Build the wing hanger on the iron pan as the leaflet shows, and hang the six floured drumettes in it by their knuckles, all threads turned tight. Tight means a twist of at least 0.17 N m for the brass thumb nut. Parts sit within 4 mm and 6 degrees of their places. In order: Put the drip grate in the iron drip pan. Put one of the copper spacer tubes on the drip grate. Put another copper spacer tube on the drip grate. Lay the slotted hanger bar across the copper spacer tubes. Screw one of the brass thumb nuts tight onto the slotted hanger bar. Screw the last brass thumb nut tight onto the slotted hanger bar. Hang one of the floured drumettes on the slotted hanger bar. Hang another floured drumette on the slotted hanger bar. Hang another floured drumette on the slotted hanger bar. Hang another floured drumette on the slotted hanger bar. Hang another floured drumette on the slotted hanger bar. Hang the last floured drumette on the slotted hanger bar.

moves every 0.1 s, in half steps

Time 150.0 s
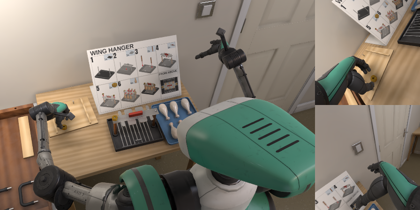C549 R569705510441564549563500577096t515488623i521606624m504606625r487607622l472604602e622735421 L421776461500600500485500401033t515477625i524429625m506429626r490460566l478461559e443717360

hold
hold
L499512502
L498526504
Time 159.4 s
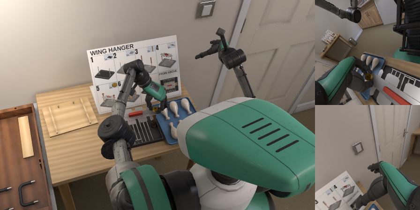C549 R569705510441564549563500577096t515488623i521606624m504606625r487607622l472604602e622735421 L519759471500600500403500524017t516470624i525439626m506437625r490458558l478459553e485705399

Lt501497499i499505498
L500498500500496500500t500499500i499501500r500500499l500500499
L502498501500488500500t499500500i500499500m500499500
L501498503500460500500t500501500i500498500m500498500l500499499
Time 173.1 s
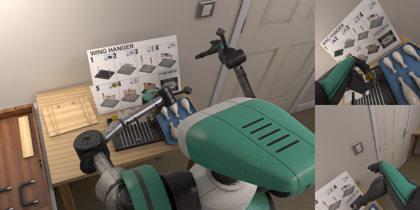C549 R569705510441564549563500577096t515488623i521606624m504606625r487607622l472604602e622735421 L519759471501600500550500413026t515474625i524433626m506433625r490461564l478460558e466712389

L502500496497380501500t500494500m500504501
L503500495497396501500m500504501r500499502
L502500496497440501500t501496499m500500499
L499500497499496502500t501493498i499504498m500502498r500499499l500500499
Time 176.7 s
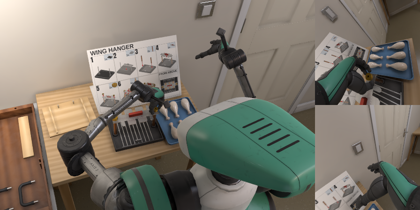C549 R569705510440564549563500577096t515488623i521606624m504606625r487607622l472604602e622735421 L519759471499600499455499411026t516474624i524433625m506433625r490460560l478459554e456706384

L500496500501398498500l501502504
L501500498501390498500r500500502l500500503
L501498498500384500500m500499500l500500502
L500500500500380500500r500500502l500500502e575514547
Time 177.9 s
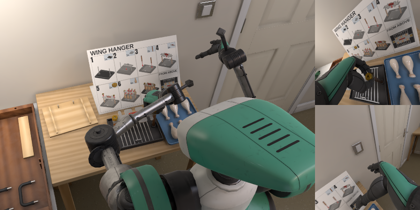C549 R569705510440564549563500577096t515488623i521606624m504606625r487607622l472604602e622735421 L519759471500600500561500421017t516470624i524437625m506439624r491460564l479461557e474711394

L499498502500620500500i499507498r500500497l501499498
L499498502500620500500t500488497l500500498
L501498503500618500500m500504499r500500497l500500498e438480462
L501498503500610500500r500500497l500500498e458470477
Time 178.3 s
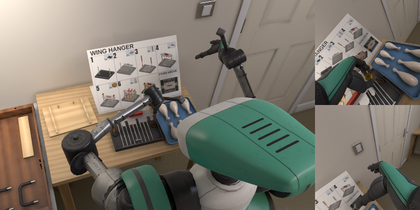C549 R569705510440564549563500577096t515488623i521606624m504606625r487607622l472604602e622735421 L519759471499600499484499401017t516470624i524437625m506439624r491460560l479460554e458707385

L501498503501602498500
L501498503499598497500r499499497l500499498
L501498503499594497500
L503498504500594500500
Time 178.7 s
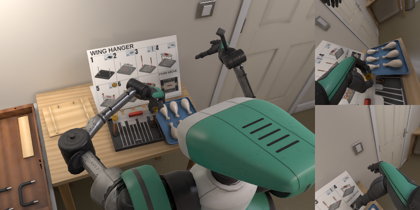C549 R569705510441564549563500577096t515488623i521606624m504606625r487607622l472604602e622735421 L519759471499600500427499432017t516470624i524437625m506439625r490459557l479459552e456705385

L504500502500600500500t499487496r500499499l500499499
L504500502500606500500
L504500500498602499500
L504500500498594499500r500498499
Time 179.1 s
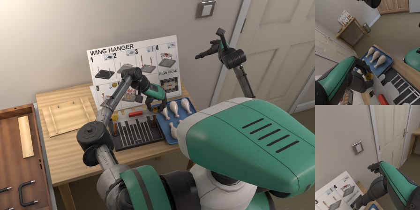C549 R569705510441564549563500577096t515488623i521606624m504606625r487607622l472604602e622735421 L519759471499600500400499494016t516470624i524437625m506439624r490458557l478458551e469706393

L504500500498580499500
L505498498500550500500
hold
L504500497499504502500
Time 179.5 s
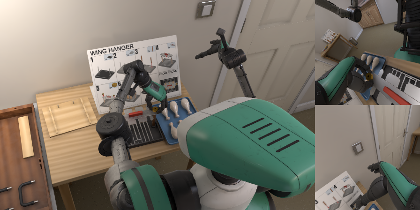C549 R569705510441564549563500577096t515488623i521606624m504606625r487607622l472604602e622735421 L519759471500600501403500523016t516470624i524438625m506440624r490457556l478458551e483702400

hold
Lm500502499
Lt499494498i499503499m500501499
L504498500500496500500t501500500i500499500m500499500
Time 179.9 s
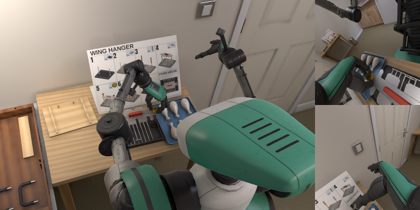C549 R569705510441564549563500577096t515488623i521606624m504606625r487607622l472604602e622735421 L519759471500600501403500523017t515471624i524438625m506439624r490457556l478458551e483702400

L503500499500474500500t500501500e456508485
L502500501499440502500t500501500i500498500m500498500
L498500499498416499500t500501500i500497500m500497500
L499498497499404497500t500501500m500497500
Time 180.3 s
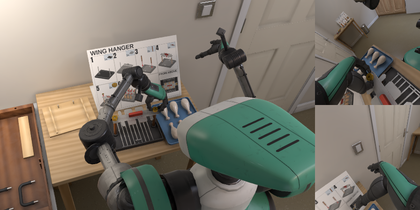C549 R569705510440564549563500577096t515488623i521606624m504606625r487607622l472604602e622735421 L519759472499600500402499482023t515474624i524435625m506437624r490457556l478458551e470705394

L497498496501398498500e415500447
L499500497501400498500
L500498500501404498500m500499500
L503500499501406498500i500499501m500497501r500500503l500500503e474492481
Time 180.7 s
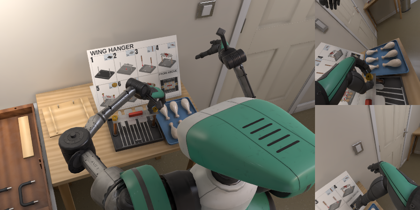C549 R569705510440564549563500577096t515488623i521606624m504606625r487607622l472604602e622735421 L519759471499600500435499424024t515474624i524434625m506435624r490457556l478458551e457704385

L500500500500406500500r500500504
L498500499500404500500i500499500
L498498499500398500500r500503504l501502503
L501500498501388498500l501502503
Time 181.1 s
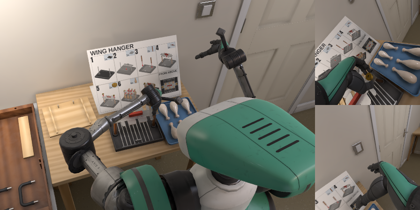C549 R569705510441564549563500577096t515488623i521606624m504606625r487607622l472604602e622735421 L519759471500600499496499400026t515474624i524433625m506433625r490459561l479460555e457704385

L503500499501382498500r500501502l500501502
L500500500500378500500t500499500r500500504l500501504e581514548
L501498498499378502500t500495500i500504500m500505500
L501498498499378502500m500502500
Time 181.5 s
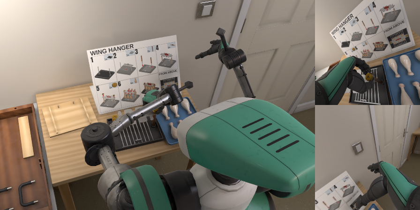C549 R569705510441564549563500577096t515488623i521606624m504606625r487607622l472604602e622735421 L519759471501600501571500430023t515472625i524435625m506435625r490460565l478461560e471708393

L503500495497408501500t499500500i500504500m500499500
Lt500497499i499500500m500501499
L496500498497516501500t501493498i499501499m500504498r500500499l500500498e484494496
L496500500499572502500t501488497i499504499m500507498r500500497l501500497
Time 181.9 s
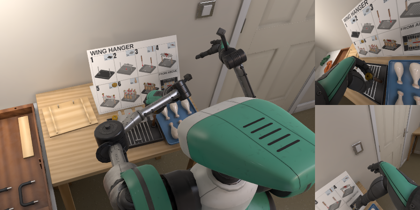C549 R569705510440564549563500577096t515488623i521606624m504606625r487607622l472604602e622735421 L519759471501600500583499444019t516470624i523436625m506436624r490460565l478461559e480709397

L496498500499606502500e405484465
L497500501499620502500t500488497i500504499r500500497l501499497
L497500501499622502500t499487496r500500497e412482453
L496500503500622500500t499486496i500505499m500506499l501500498
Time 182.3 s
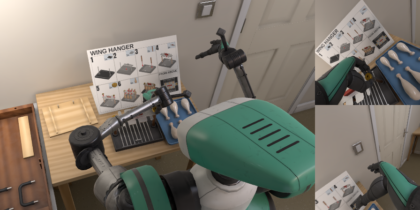C549 R569705510440564549563500577096t515488623i521606624m504606625r487607622l472604602e622735421 L519759471499600499516499401017t517469624i524437625m506437625r490460561l479460555e463706389

L498500504500616500500m500506498r500500497l500500498e446480466
L498500504498606499500t498487496i499504499l500500498e467474482
L498500504501598498500r500499497l500500498
L500500504501594498500l500499498
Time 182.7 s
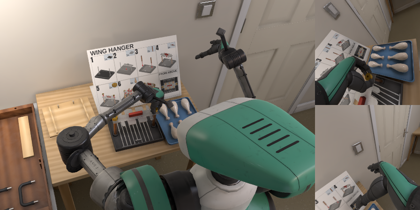C549 R569705510440564549563500577096t515488623i521606624m504606625r487607622l472604602e622735421 L519759471499600500447499415016t517469624i523438625m506438625r491459558l479460553e455702385

L500500504501592498500
L500500504498594499500r499499498
L502500505498598499500
L503500504499602497500t497487496r499499499l500499499
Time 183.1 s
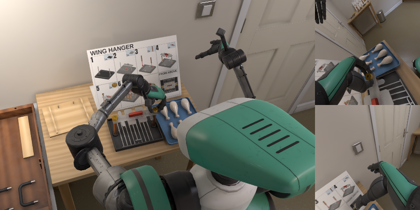C549 R569705510441564549563500577096t515488623i521606624m504606625r487607622l472604602e622735421 L519759471498600500406498465016t517469624i523438625m506438625r490458556l479459552e461705389

L503500504501598498500
L505500503501592498500
L506500501498576499500
L506500501498544499500
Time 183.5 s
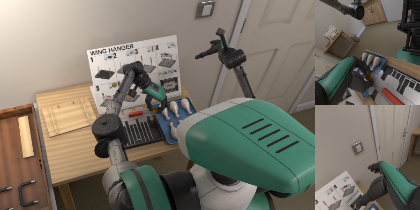C549 R569705510441564549563500577096t515488623i521606624m504606625r487607622l472604602e622735421 L519759471499600500402499521017t517469624i523438625m506438625r490458556l478458551e480703399

hold
L506500501501504498500
hold
hold
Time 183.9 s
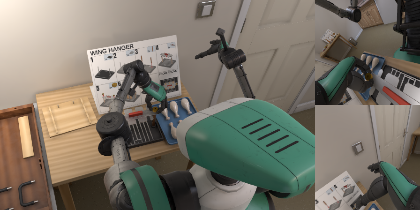C549 R568705510441564549563500577096t515488623i521606624m504606625r487607622l472604602e622735421 L519759471500600500403500524016t517469624i523438625m506438625r490458556l478458551e483702400

L506500501500498500500t496488497i500503499m500504499
L506500501500490500500t498495499i500501500m500502500
L505500503500460500500t500501500i500499500m500499500e442510478
L503500504501430498500
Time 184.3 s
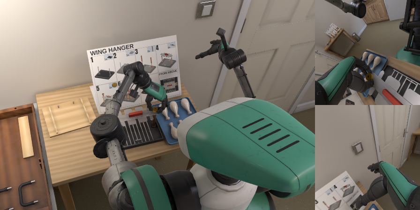C549 R569705510440564549563500577096t515488623i521606624m504606625r487607622l472604602e622735421 L519759471498600500400498506020t517472625i524437625m506437625r490458556l478458551e478703398

L502500501499410497500t500501500i500498500m500498500
L498500499501402498500t500501500i500498500m500497500e407504445
L501500498501400498500i500498500
L501500498502402496500
